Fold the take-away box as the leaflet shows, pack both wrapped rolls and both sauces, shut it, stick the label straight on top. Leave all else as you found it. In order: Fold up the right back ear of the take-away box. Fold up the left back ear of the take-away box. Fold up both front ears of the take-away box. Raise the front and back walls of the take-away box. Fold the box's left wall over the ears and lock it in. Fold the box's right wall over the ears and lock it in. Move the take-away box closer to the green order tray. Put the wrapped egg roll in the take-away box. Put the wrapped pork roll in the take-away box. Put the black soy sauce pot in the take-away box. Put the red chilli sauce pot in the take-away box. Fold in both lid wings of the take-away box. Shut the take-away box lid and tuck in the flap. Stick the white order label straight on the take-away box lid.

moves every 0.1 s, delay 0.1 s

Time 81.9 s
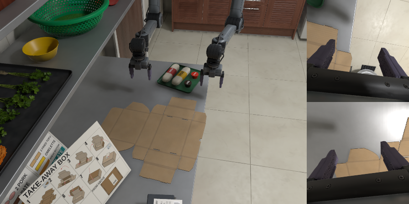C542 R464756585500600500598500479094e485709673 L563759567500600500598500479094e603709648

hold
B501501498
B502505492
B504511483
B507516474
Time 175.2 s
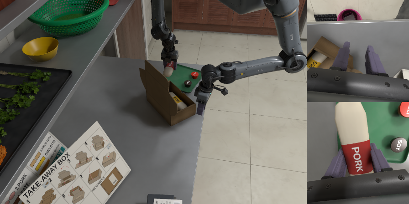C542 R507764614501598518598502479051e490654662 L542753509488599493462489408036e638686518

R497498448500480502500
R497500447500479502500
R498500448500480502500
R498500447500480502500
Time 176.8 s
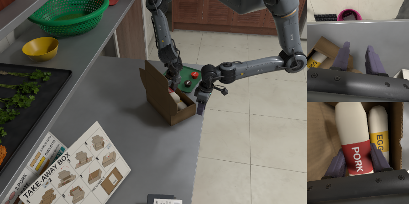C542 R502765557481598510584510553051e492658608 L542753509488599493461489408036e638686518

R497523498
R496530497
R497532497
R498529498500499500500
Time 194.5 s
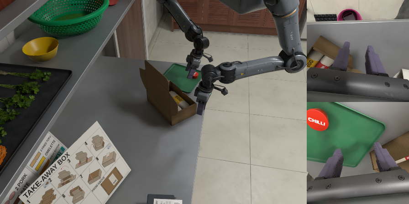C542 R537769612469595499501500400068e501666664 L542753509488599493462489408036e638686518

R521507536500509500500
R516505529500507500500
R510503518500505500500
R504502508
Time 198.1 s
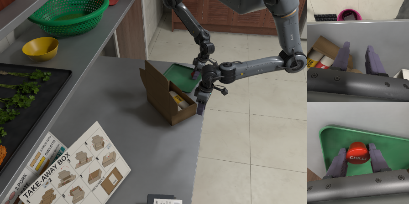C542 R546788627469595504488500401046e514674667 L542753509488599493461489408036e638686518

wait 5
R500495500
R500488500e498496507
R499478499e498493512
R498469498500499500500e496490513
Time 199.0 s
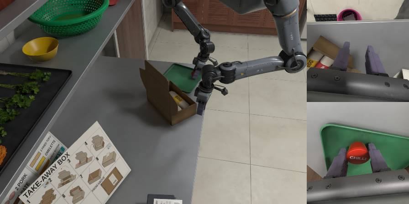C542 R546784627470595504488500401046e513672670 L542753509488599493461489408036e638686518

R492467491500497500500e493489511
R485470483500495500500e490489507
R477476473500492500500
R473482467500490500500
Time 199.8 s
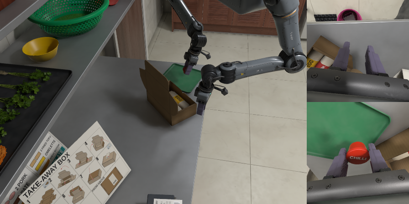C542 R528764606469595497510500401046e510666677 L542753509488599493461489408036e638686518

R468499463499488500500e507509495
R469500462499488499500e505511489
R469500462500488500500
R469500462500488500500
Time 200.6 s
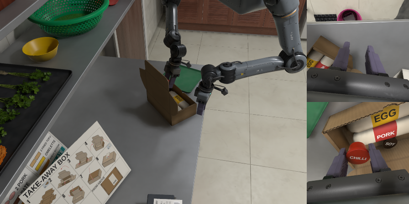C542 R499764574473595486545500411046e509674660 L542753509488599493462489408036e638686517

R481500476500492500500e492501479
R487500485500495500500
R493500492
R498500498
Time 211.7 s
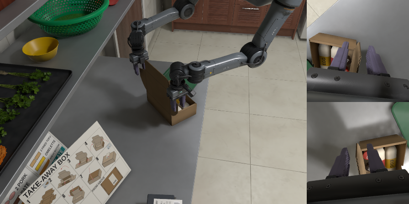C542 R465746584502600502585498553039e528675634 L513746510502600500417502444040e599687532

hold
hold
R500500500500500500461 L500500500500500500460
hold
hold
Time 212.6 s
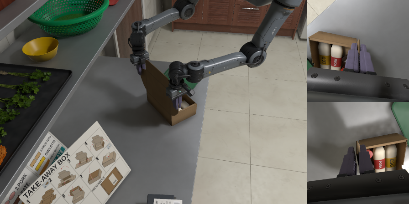C542 R466746584502600502585498553007e528675634 L513746511502600501417502444006e599687532

hold
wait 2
R503500501500506500500 L502500502500494500500
R506500503499513501500 L504500504500488500500
R511500505498521502500 L508500508499480502500
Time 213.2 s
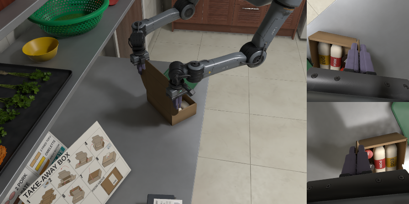C542 R466746584501600501588498547006e531677634 L514746511502600500421502439006e600688533

R515500506497527503500 L511500512498473504500
R519502506496531504500 L513501516498469505500
R521502505495533504500 L512502518498467506500
R523503503494535504500 L510503519499465507500
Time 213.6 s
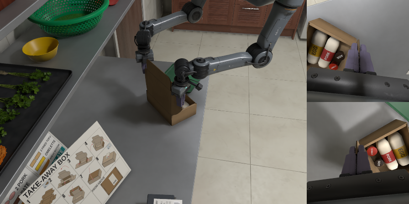C542 R473747587495600497600505507006e545686639 L519746517496600497452495412006e612691535

R523504500493536503500 L508504520499464507500
R521505498493535503500 L506504521500465508500
R520505496492534503500 L504505520501466509500
R520506495491533503500 L501506520501467510500
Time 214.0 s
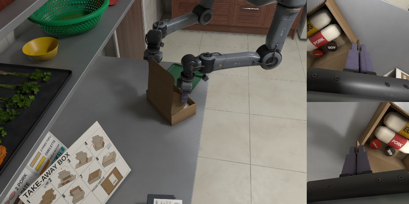C542 R483748586487599492589508455006e559691648 L523748525487599492505492400006e621692533

R518507494490531503500 L501506519501469511500
R517508494488528504500 L501507517500473512500
R515509495488524505500 L500508515500477512500
R513510497488518506500 L501509513499482513500e508500501
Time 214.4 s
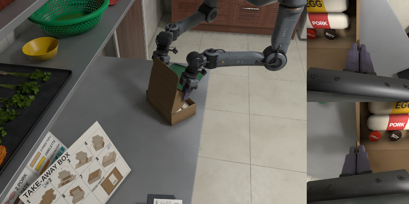C542 R490751584475595484559502419006e566692659 L523751533475595484549498413006e625692531

R511511499488512508500 L503510510497488513500e510500502
R510513502489507510500 L505511508495493513500
R509514503490503511500 L506512506493497513500
R507514504491500511500 L506512505492500511500
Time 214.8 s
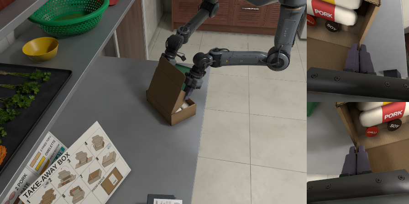C542 R494756583458587474545495411006e568690672 L525756537458587473563506422006e631692530

R506513505493498511500 L506512504492502510500
R504511505495498510500 L504510502493502508500
R503509504496498508500 L504508501494502506500
R501506502498499505500 L502504501497501504500
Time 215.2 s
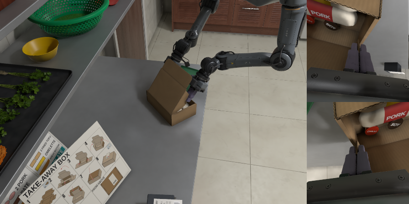C542 R496761585445576465548494412006e571689677 L527761538445576465560506420006e633692531

L501501501499500501500
hold
L500499500
hold
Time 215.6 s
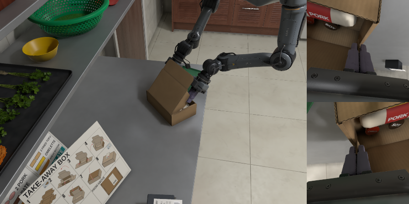C542 R497762585443574464548494413006e571689677 L527762538444574464559505420006e634692531

hold
L500499500
hold
hold
L500499500500500500524
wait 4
L501500500
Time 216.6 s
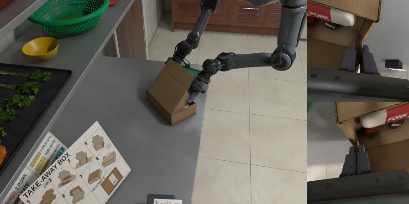C542 R497762585443574464548495413006e571689677 L527761538444574464559506420030e634692531

hold
hold
L503497501
L507492504
L513485506
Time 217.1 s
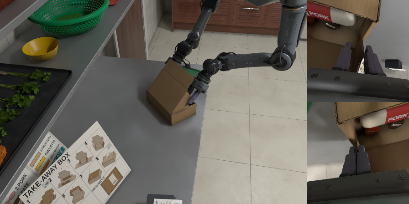C542 R497762585443574464548495413006e571689677 L528760539444574464559505420030e635692531

L520478506501500499500
L526475502502500497500e519496488
L529476493503500495500
L524475485505500494470
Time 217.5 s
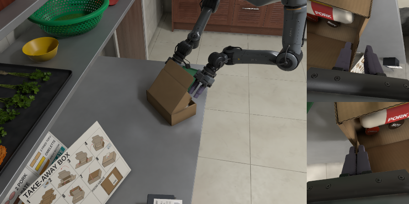C542 R497762585443574464549495413006e571689677 L538751540446577465559505420030e643690525

L513472482506502495500
L500467483506503496500
L490462485506503497500
L482462492506504497500
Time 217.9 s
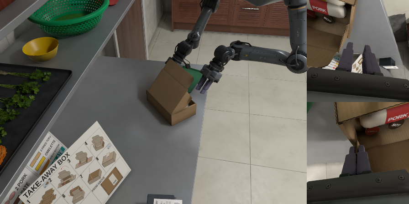C542 R497762585443574464548495413006e571689677 L542737532451583474557508418009e647688517

L480469502506504497500
L476479514505502496500
L474489525504501495500
L474496532503501496500
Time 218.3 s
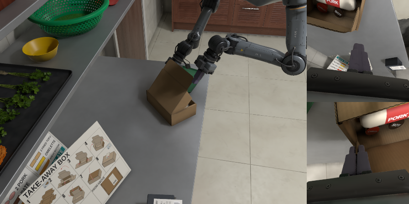C542 R497762585443574464548495413006e571689677 L532725536455588483554512417000e631689514

L478502535503501496500
L482505534503500496500
L487507532503500497500
L491507526502501498500
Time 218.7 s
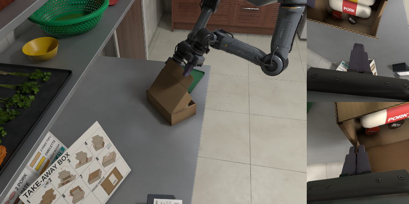C542 R497762585443574464548495413006e571689677 L523726551460591487554512417000e615689518

L494505519501501498500
L496502510
L499501504
hold
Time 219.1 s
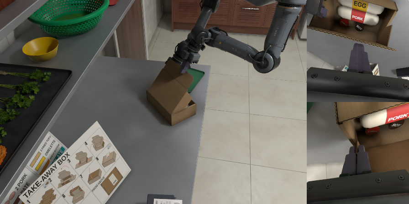C542 R497762585443574464548495413006e571689677 L521728558462592489554512417000e612689522

hold
hold
R500501500500500500524
hold
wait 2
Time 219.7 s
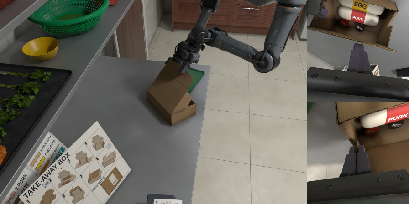C542 R497762585443574464549495413012e571689677 L521728558462592489554512416000e612689522

R500499499
L500500500
R502497501
R507492504
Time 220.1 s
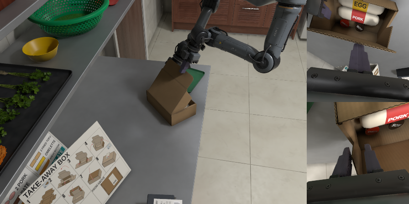C542 R497762585443574464548495413030e571688677 L521728558462592489554512416000e612689522

R511485510500500499500
R513479516
R508478524501500498500
R498483532503500497500
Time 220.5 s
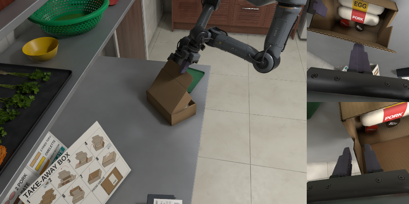C542 R502754591444575464548494413030e574685687 L521728558462592489554512416000e612689522

R487489535504500496500 L504504503
R479494534504500494500 L510512507501500499500
R473497524505499493510 L516521510502501497500
R468498509508497491500 L520527513503501496500
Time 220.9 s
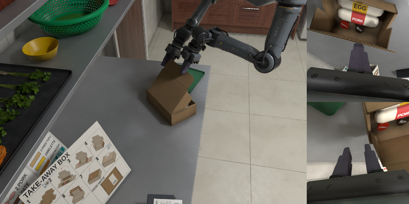C542 R495750606450581469548496412030e571681695 L524732560463592490554512416000e617691525

R465500493510497490500 L520531513503501496500
R464501481510496490500 L519535512503501496500
R468503472509496490540 L518539512503500495500
R474506466507498491540 L517543512504500494500
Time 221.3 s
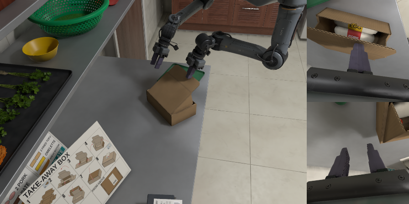C542 R480750602464591478552500415047e557687675 L533746565469595494553512416000e630693540

R479509461506499492540 L515543510503501495500
R483510458505499493500 L513542509502501497500
R488510457504499495500 L508537506
R495512459504500495500 L504527503501500499500
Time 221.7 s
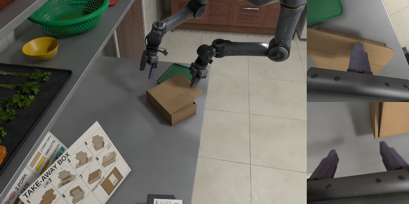C542 R470754584476596485554500416094e543686652 L539765569476597498553512416000e636691552

R506513460503501495500 L501516501
R517513460502500496500 L500507500
R524514464503500497500
R526513466502500497500
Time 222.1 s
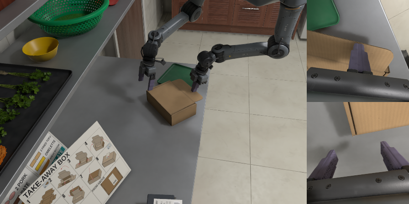C542 R474760567483598489554500416094e538682636 L539771570476597499553512416000e635691554

R523510472502500497500
R517508481
R509504489
R504502496500500499500
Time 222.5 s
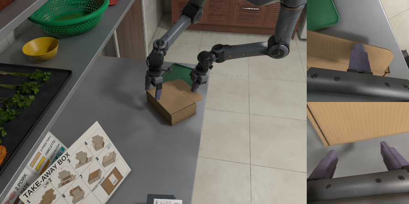C542 R482764556486599492554501416094e539680628 L539771570476597499553512416000e635691554

hold
hold
hold
R500508501500499500500 L500507501
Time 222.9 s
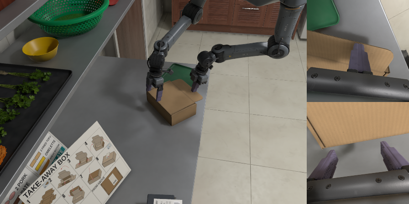C542 R482764555487599492554500416094e539680628 L539771570476597499553512416000e635691554

R500515501 L499514502500499500500
R501514500 L501519503
R500510500 L502523504
R500506501 L504526505502501498500
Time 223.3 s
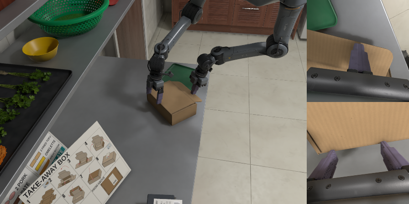C542 R482770555487599491554500416094e538678625 L539777570476597498554512417000e633691556

L506524504503501496500
L503520501503500496500
L502517500503500496500
L499503498
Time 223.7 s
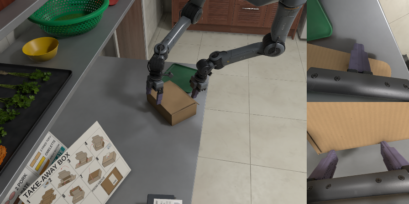C542 R482770555487599491554500416094e538678625 L541786571481598502554512417000e630691558

L495486496
L492479495499499502500
L490478494498499504500
L488478493498499504500e503502490
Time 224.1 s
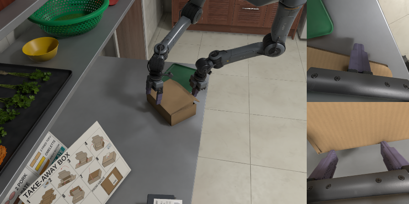C542 R482769554486599491554500416094e537678625 L539779570480598501554512417000e632691557

L485478491497499504500
L482480489497500504500
L482484489499500503500
L480488487
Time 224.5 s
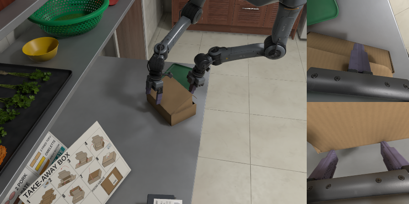C542 R481769554486599491554500416094e537678625 L533771566476597498554512417000e630692553

L479491486501500500500
L478494486
L479496486499500501500
L486499491497499504500
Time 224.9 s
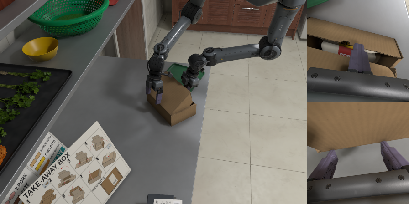C542 R481769554486599491554500416094e538678625 L525769561476597498554512417000e623692552

L493502496496499506500
L498505499495499507500
R504504504501499499466 L499505499495499507500
R503498506 L500503500497499505500
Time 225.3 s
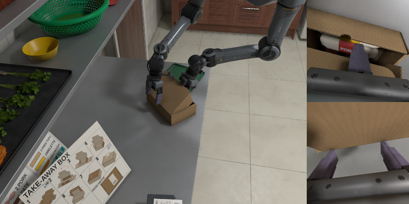C542 R481769554486599491554500416094e537678626 L522770560466594492554512417000e625692551

R503491509501500499460
R503480513499500498460
R503470517498499497460e511512524
R507469523497499496460
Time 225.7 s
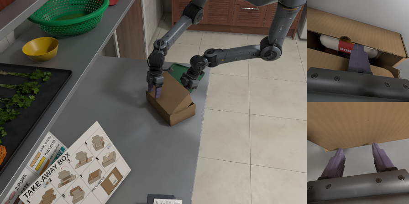C542 R483761560489599489555497416045e541683633 L523771560465593491554512417000e625692551

R511473526496500494460
R511481523496500495469
R507488515497500497500 L500501500
R503494507499500498500
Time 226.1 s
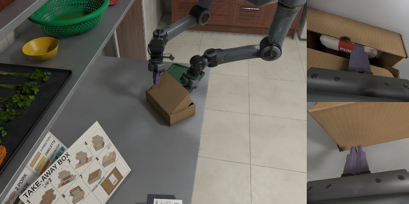C542 R488752569495598483555488417000e552688638 L523771560465593491554512417000e625692551

R501498502
hold
hold
R502507502500501500500
R505513504500502500500
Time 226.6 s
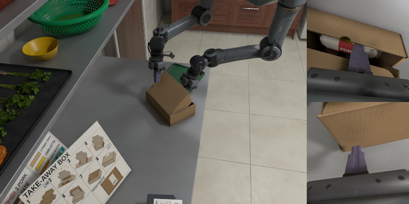C542 R488752569496598483554488417000e552688638 L523771560465593491554512417000e625692551

R506513505
R505509504
R505507503
R505507503
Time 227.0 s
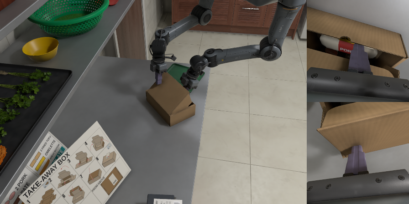C542 R490756571495598483553488416000e553689641 L523771560465593491554512417000e625692551

R506510504 L501500500499501502500
R507513505 L502499500498502503500
R508515505
R507514504 L501497500
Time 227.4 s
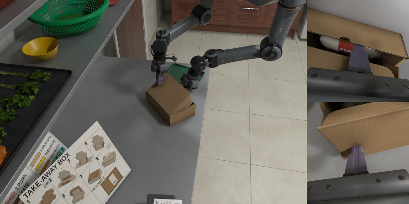C542 R491758572495598483553488416000e554689643 L523771560463592490552512416000e627692550

R505510503 L502493502
R502506502 L504490503
R502507502 L508491506501500499500
R503508502 L513493508502500497500
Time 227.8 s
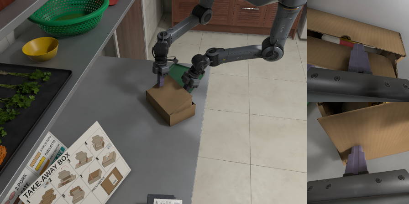C542 R493762573495598483553488416000e554689644 L525768561463592490552512416000e629692550

R503510502 L517493511502500496500
R503511502 L520493513502501497500
R503511502 L522491514502501497500
R502511502 L522487515502500497500
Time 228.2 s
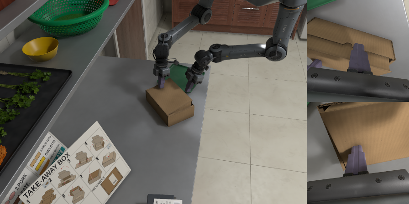C542 R494766573496598483553488416000e553689645 L533765565467594494552512416000e635692550

R502510501 L521484514502500497500
R501509501 L519484512502500497500
R501508501 L511489507501500498500
R501507501
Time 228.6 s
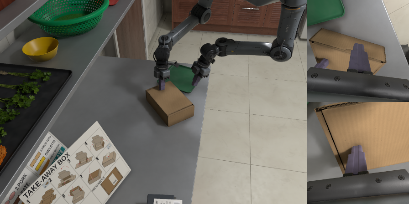C542 R494770573496598483553488416000e553689645 L541758571471596496553513416000e638692547

hold
hold
hold
R501499501 L502498494500499501532
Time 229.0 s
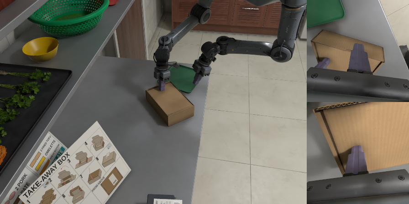C542 R494770573496598483553488416000e552689645 L541758571471596496553512416000e638692547

R501494501 L504495486500497503500
R501487500 L508493475501494506500
R499481499 L510492464501491509500
R500479499 L512491456501490511500e541490499
